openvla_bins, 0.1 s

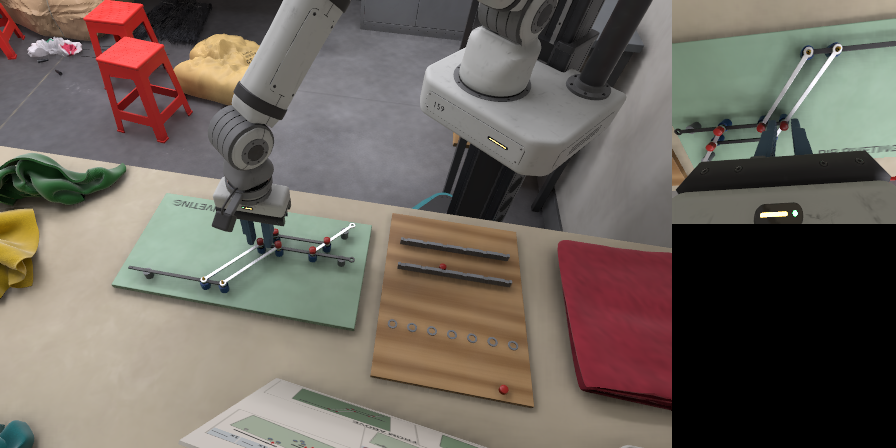R -134 25 755, -2 64 77, -98 -16 10, 20. Base. Camera 650, 2 -63 -77

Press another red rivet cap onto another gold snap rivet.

128 124 123 128 128 128 47 128 128 128
